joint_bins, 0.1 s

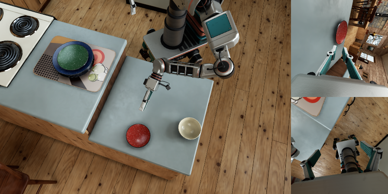R joints 127 4 -96 92 -88 104 -127, 416 52 365, 0 0 -100, 0 -100 0, 144. L joints 39 74 -66 120 28 -91 39, 563 551 90, 70 51 -50, 40 30 87, 24. Torso joints 277. Camera 762 1001 1288, -18 -38 -91, -90 44 0

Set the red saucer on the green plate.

128 128 128 128 128 128 128 255 126 126 128 121 126 131 130 43 128
